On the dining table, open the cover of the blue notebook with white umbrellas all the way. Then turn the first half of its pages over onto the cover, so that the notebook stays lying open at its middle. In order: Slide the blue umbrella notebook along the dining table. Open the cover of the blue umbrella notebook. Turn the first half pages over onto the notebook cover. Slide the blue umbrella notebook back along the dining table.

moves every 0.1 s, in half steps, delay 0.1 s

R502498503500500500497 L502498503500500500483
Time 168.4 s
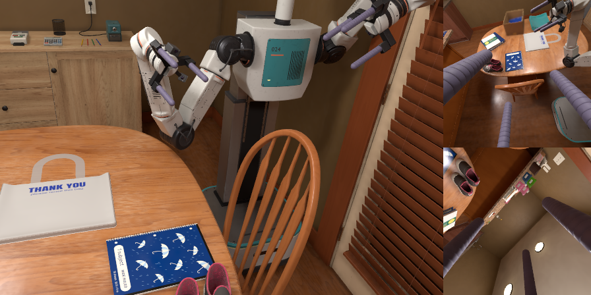C529 R483586489554517418584497555116e471666569 L582554495422554469462498592116e654513611

R493498490501500492500 L502498510
R477496470502500479494 L503498522499500498467
R461498447506502467500 L504498534
R449502433510504454493 L506498544496500498483
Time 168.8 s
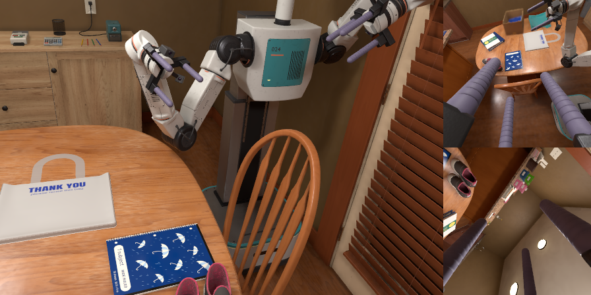C529 R480586484556512418583487555107e473666567 L582554498422555469462498592083e655512613

R443506425509506450500 L507502549
R443510425509510447494 L507502551499500498482
R513492515497500507500 L505498504500500500500
hold
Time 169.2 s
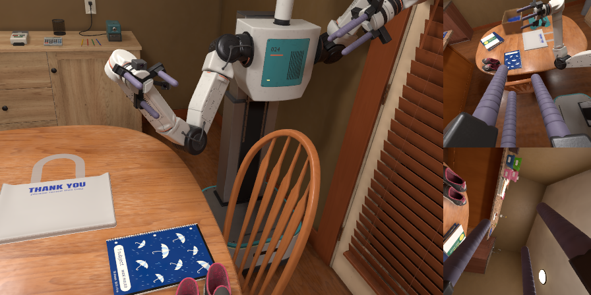C529 R468588469555499417575456550094e484664557 L582554503423555468461500592049e656510619

L500496510
hold
hold
R485506486504500488460 L503500500500500500467
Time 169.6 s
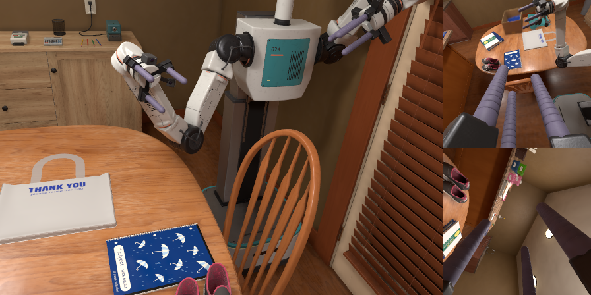C529 R473587475556504417579467552094e481665560 L582554503423555468461500592049e656510620

R466514465508502470460 L500504500
R451520447512504458460 L499506498500500497500
R438524436512508450460 L498508497
R432526433512512448478 L495508496502500496500
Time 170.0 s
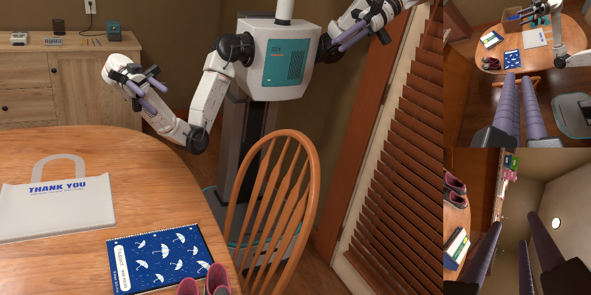C529 R464590465555496416569446548054e485664556 L582555503424556468462500592016e656510619

R430524432514514446500 L493510497502500496500
R429522430514516446500 L493512497501500494500
R429522430514518446500e537466455 L496512498
R429524430514520446500 L496512498502500496500
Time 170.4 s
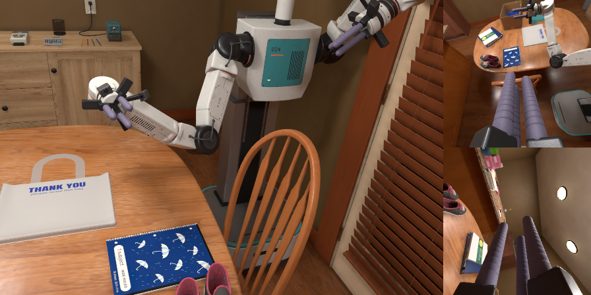C529 R448596450542484411544418535033e495659546 L580558501426559469462500592016e653510617

R428524431512524448500 L494514499502502496500
R428522431512526448500 L493514500501502494500
R430522432512528448500 L493514500
R430520434512530448500 L494512502500500497500
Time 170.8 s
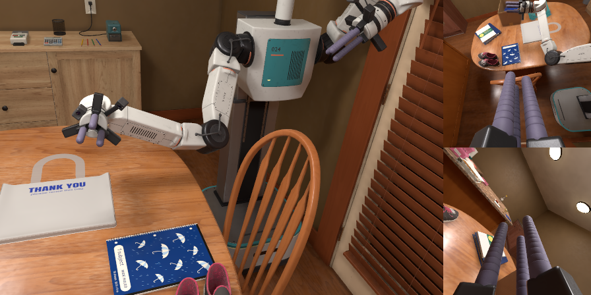C529 R432602433520480404512403523033e503649535 L579562500427562470462500593016e650510614

R432520438511532446500e540430453 L495514503501500494500
R436520440510536444500e542424456 L495514503
R437522441508538445500 L492516503499500496500
R443522447506540445500 L493516505499500496500
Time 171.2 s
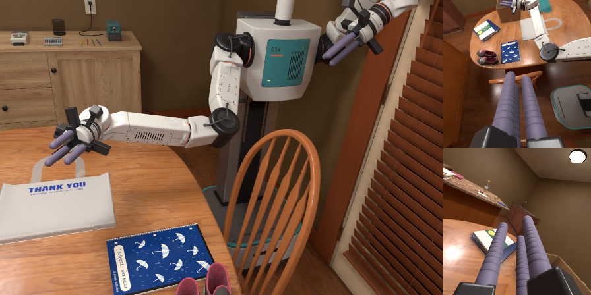C529 R418608419490485402476404517033e511634525 L577565500429564471462501593016e648510614

R451522454504542443500 L492516506500500497500
R463522465502544443500 L493516507500500497500
R475522474500544444500 L493516507500500497500
R491526487497544443500 L492516510499498496500
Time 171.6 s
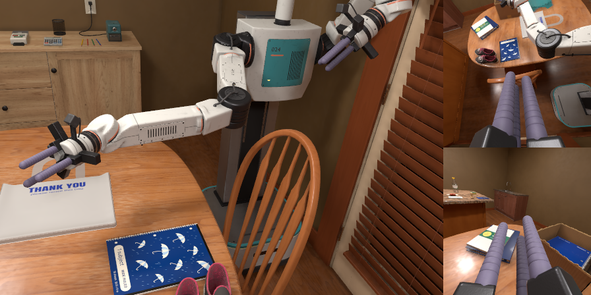C529 R408614408458496409445421528033e518611518 L575569500431566471463502593016e646510613

R508530497493544441500 L491518511499500496500
R527536515492542440500 L491518511500500497500
R545540530490540441500 L492520510500500497500
R561544543490534444500 L492520513499500496500
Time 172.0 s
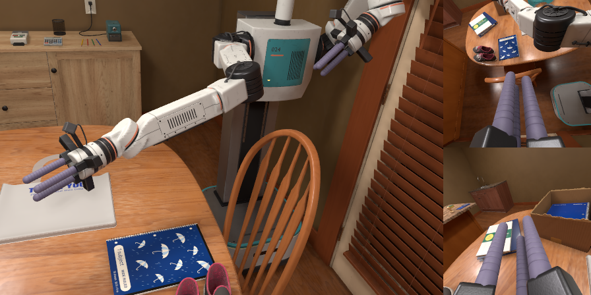C529 R411621408435515425429452552033e525590516 L573574502433568471462502593016e644509613

R571550553491528445500 L490520514
R574556561492524447500 L489520515498500497500
R577560566495522447500 L489522515
R577564566499520450500 L490522514499498498500
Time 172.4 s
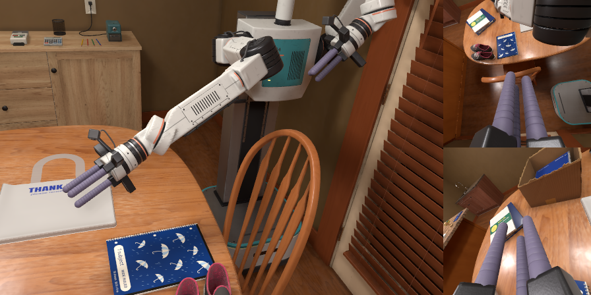C529 R427633419432537437429486569033e536572521 L571579504435570470462504593016e642508614

R580566566501518448500 L491524516499498498500
R578570567503516449500 L490522517498500497500
R577572568508516448500 L488522518498500497500
R574576568509516447500 L487524519
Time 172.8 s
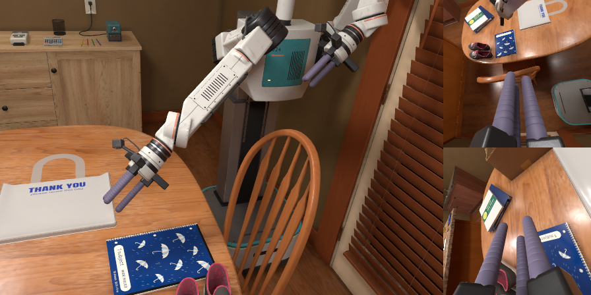C529 R445648432443561445438511577033e536554527 L568584507436571469462506592016e641508615

R573578566512516448500 L487526519497500500500
R571578563515518448500 L488526521496500498500
R568576562515518448500 L488524521
R555564554514514456500 L487526519499498498500
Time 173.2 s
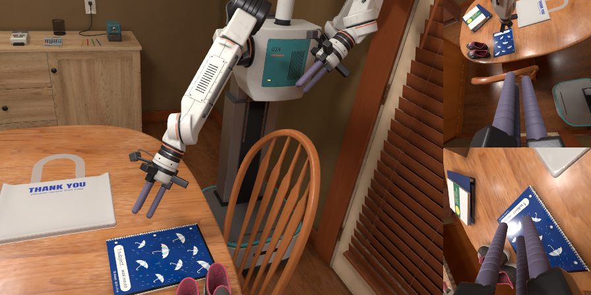C529 R461664445464583457456526586033e523542531 L565591511437571468462508592016e640507616

R537544540512510468500 L485526520496498498500
R522524524509506482500 L491516516
R510508510
R503500505 L503500505
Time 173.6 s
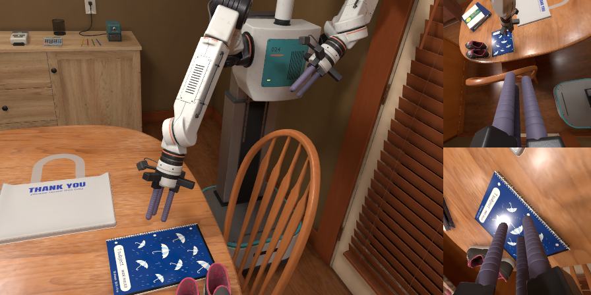C529 R468673451478591465467527590033e511540532 L562595514438571466461510592016e640507616

hold
hold
hold
hold
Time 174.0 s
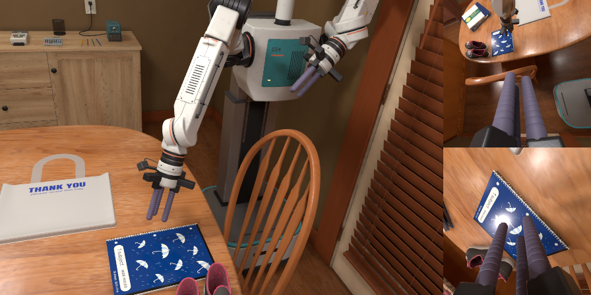C529 R468673451479591465467527590033e511540532 L562596514438571466461510592016e640507616

R499496506 L501494504
hold
hold
hold
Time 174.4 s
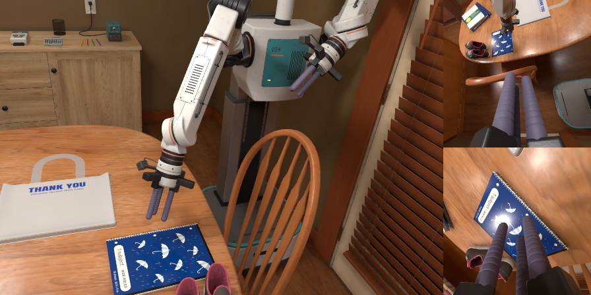C529 R468673452479591465467527590033e511540532 L562595514438571466461510592016e640507617

hold
R508536501 L488514514
R514572500 L470532523497502500500
R510568500 L456550528
R504542502 L446560535494500499500
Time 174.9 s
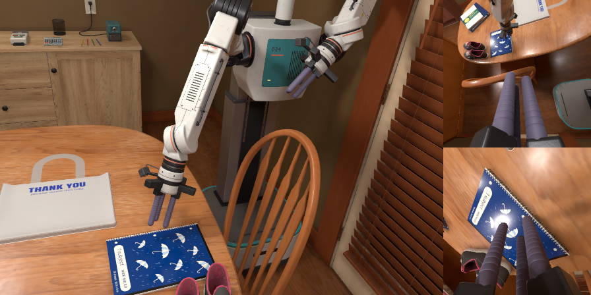C529 R469681452479591465467527591033e510545528 L559598516438571466462511592016e639507615

R503524505 L444562539493500497500
R506518508 L447558537493502497500
R520520518 L448560531493502497500
R536520531504500499500 L451562524494502499500
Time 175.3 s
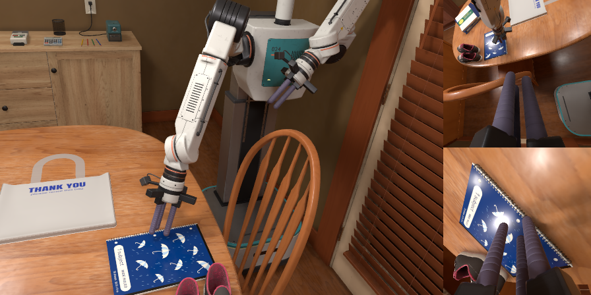C529 R469686451478591464467528590032e510549526 L547612524439570464463515592016e637510609

R550522551507500500500 L454562525494502499500
R556520566508500501500 L456560524493502497500
R549520581508500501500 L456558524492502499500
R536520587508500501500 L454556522492502499500
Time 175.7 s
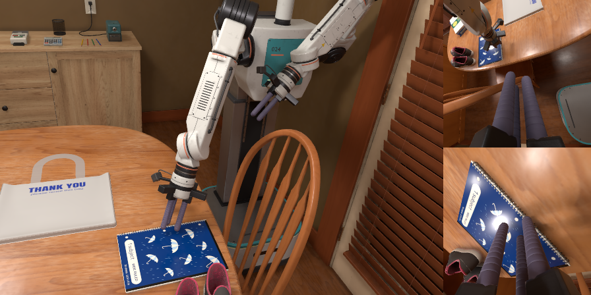C529 R478686459478591466467526591031e517545528 L536626529440570462465520591016e635517596

R522520592508500501500 L457558518493502497500
R510522595508500501500 L457558518494502499500
R500522595509500503500 L458558517493502500500
R494522597509500503500 L459558514492502499500
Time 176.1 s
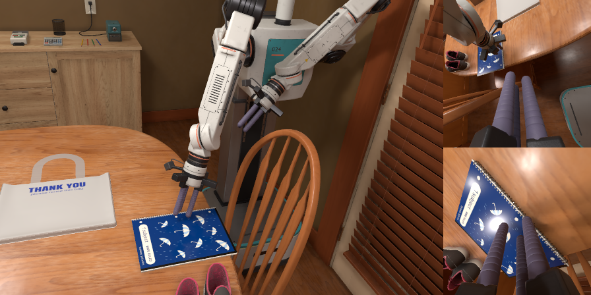C529 R484686475476592468467523591031e520539533 L526639533440569459466525591016e632528583

R489522596509500503500 L458560513492500499500e462558453
R481522596509500503500 L458560513493500500500e460560457
R476522595509498503500 L458562513491502501500e461564459
R475520590509500503500e481504497 L461560510491502501500e471574459
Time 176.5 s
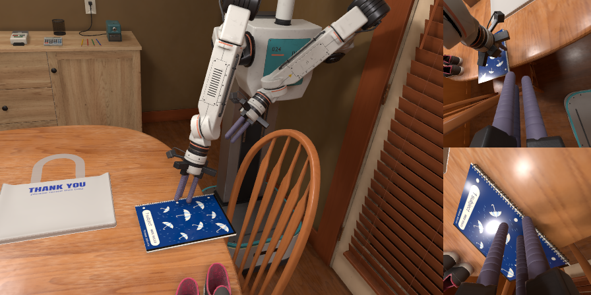C529 R482686493475593472466519592031e517534536 L517653536440567456467530590016e624541573

R478520576e488510494 L467550508494500502500e486574463
R482520559507500503500 L477534506496500501500e499562471
R487520538 L490516502
R493520522 L497504502
